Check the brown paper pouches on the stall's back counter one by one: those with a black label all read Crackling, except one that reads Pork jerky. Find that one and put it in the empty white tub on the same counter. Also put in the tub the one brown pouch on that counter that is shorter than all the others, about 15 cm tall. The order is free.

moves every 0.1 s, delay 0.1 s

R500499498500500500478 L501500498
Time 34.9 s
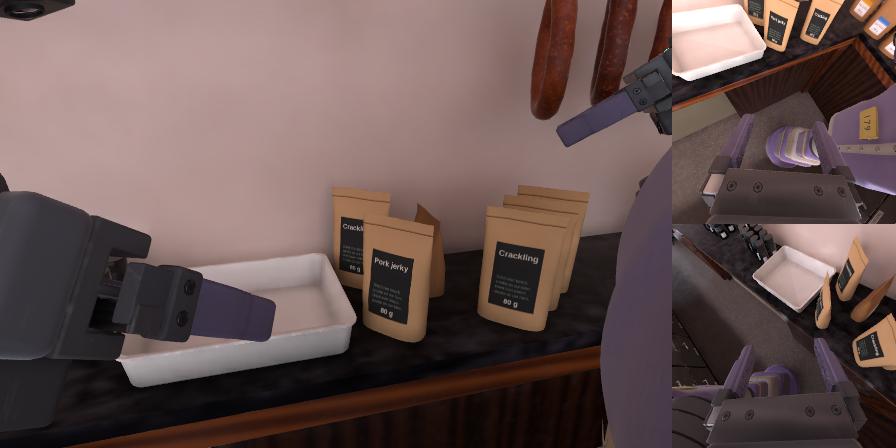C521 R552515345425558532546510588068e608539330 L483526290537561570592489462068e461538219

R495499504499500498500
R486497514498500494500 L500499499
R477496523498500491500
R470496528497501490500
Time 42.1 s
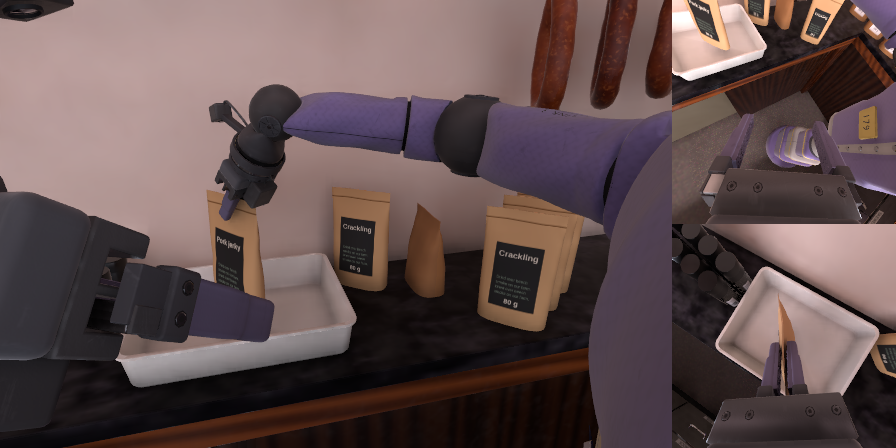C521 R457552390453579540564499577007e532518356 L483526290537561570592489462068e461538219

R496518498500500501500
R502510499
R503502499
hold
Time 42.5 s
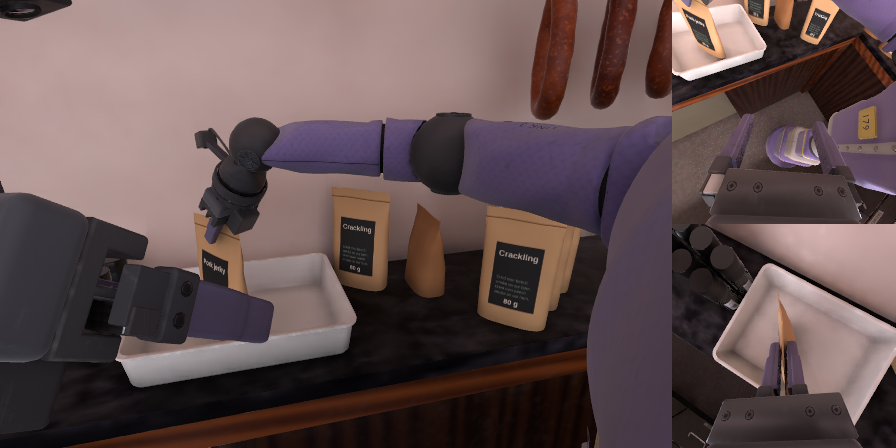C521 R454559390453579540564500577007e531521355 L483526290537561570592489462068e461538219

hold
hold
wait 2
R503499498
hold
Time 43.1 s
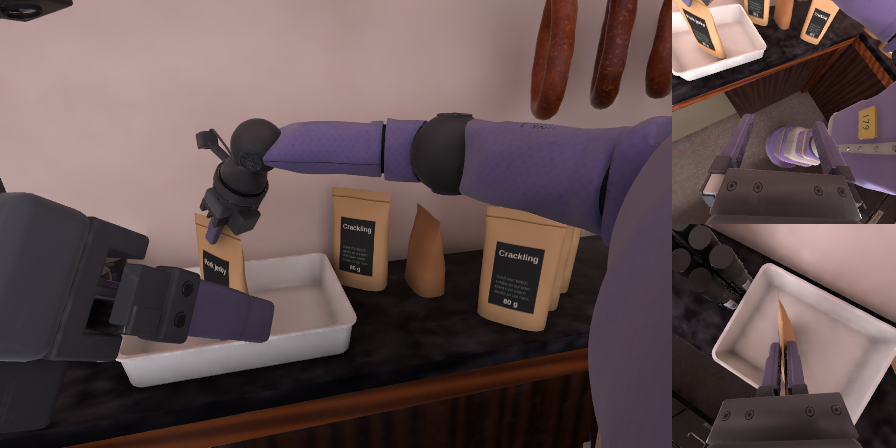C521 R454559390453579540564500577007e531521355 L483526290537561570592489462068e461538219

hold
hold
R502499498500500500539
hold
hold
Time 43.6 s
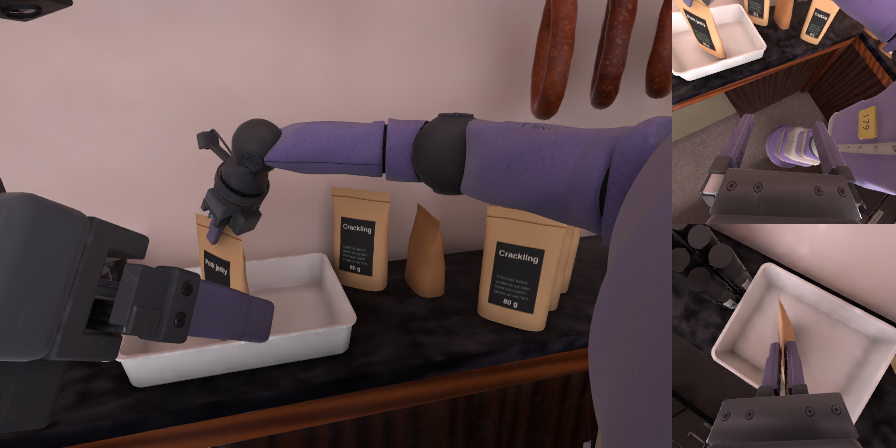C521 R454559390453579540564500577021e531521355 L483526290537561570592489462068e461538219

hold
hold
hold
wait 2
R506486497500501500500
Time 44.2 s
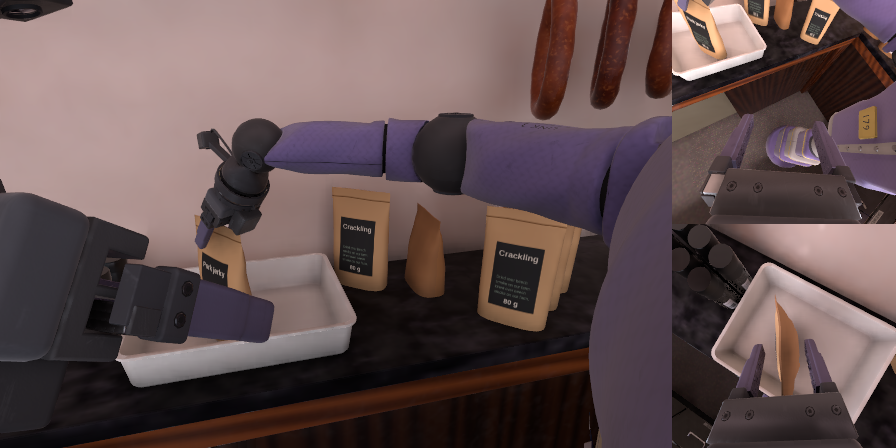C521 R454559390453579540564500577046e531521355 L483526290537561570592489462068e461538219

R513473497500502500500e507484504
R525469501499505500500e516482507
R537472506498509500500e525488508
R544480511499511500500
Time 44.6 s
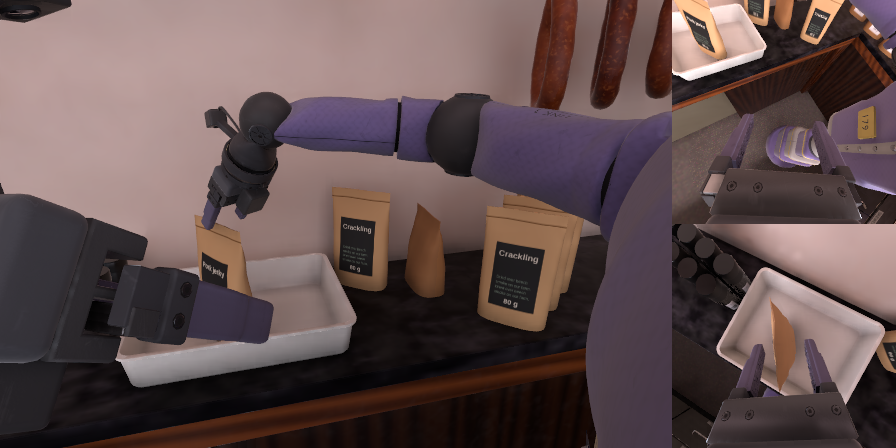C521 R462548391455579542569501573046e540515359 L483526290537561570592489462068e461538219

R548488514499512500500
R550493516499512500500
R550496516499511499500
R550498515500511499500
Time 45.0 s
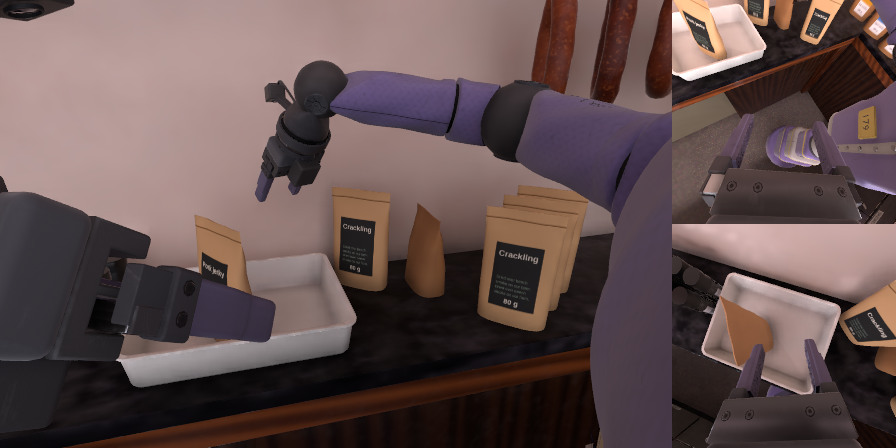C521 R482543398463580548580502560046e556514362 L483526290537561570592489462068e461538219

R550499515500511499500
R550500516500512499500
R550501516501512499500
R549502515501511499500
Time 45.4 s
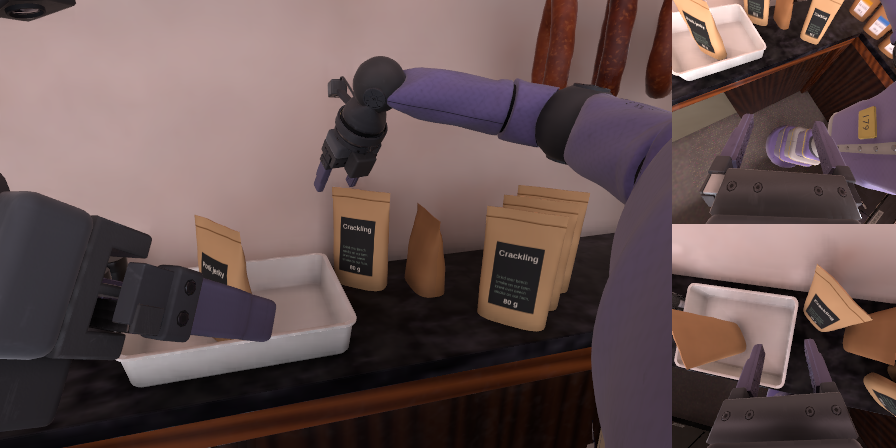C521 R504543406472580553589501545046e571516361 L483526290537561570592489462068e461538219

R548503515501511499500
R548505516501511499500
R547508517501511499500
R544513518502511499500
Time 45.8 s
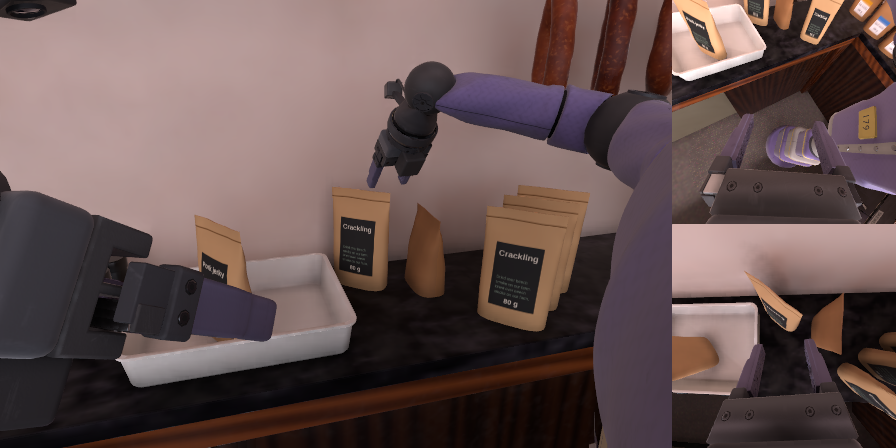C521 R525546415482579558595500530046e582518357 L483526290537561570592489462068e461538219

R538516518503510500500
R527518515503508501500
R515518512503506501500
R507511506
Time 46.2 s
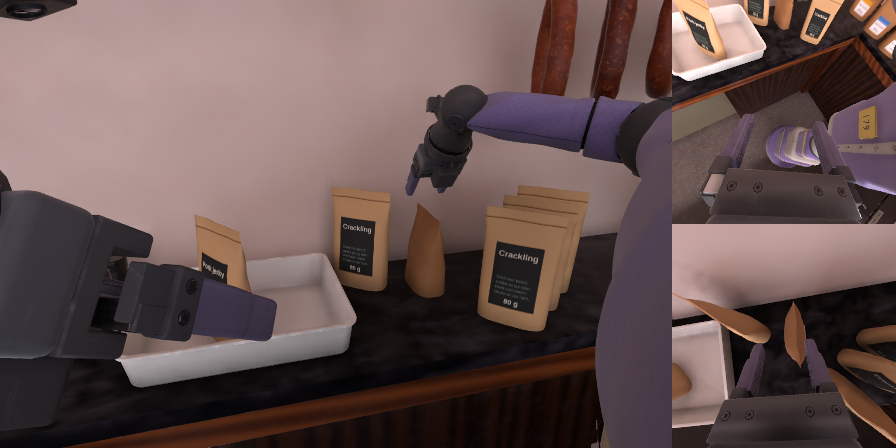C521 R539553423490577563599500516046e586519356 L483526290537561570592489462068e461538219

hold
hold
hold
hold
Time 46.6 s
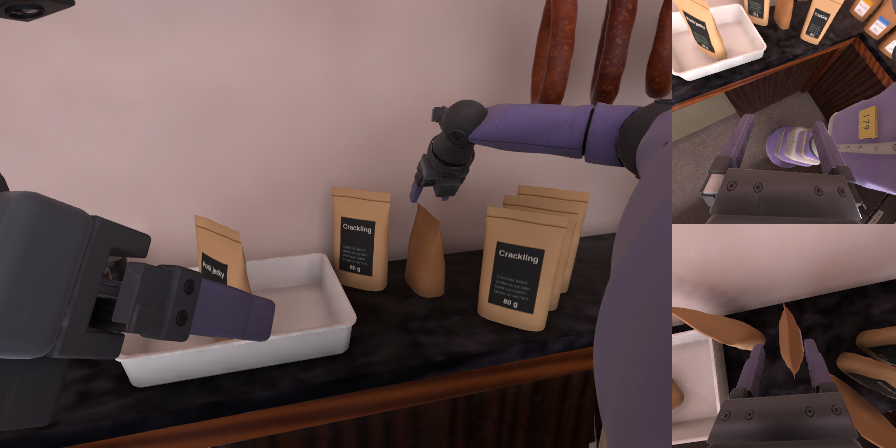C521 R540555425491576564599500515046e586519356 L483526290537561570592489462068e461538219

hold
R499499499
hold
R499499498
hold
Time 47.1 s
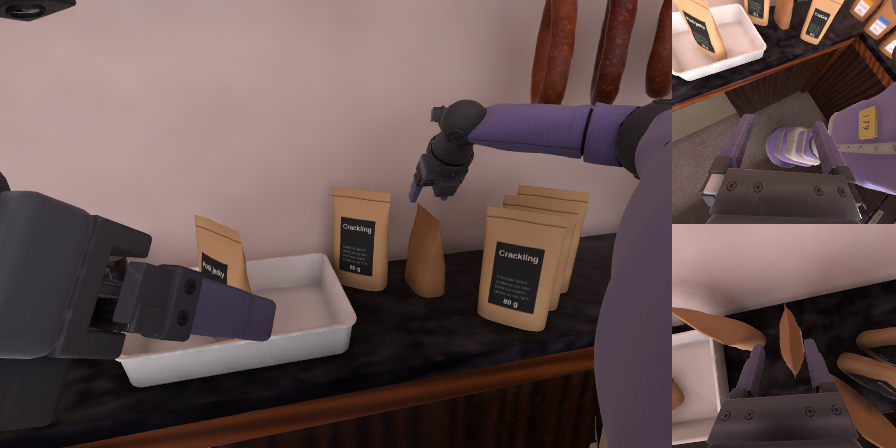C521 R539555425491577564599500515046e585519356 L483526290537561570592489462068e461538219

hold
hold
R502509502500499500500
R503519505500497500500
R503524505500496500500
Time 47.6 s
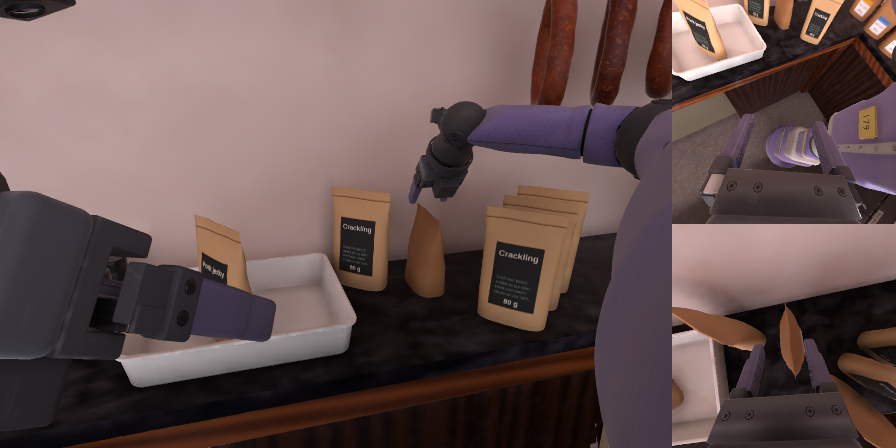C521 R540559426490577563599500516046e585519356 L483526290537561570592489462068e461538219

R502525503
R501521501
R501515500500499500500
R501507499
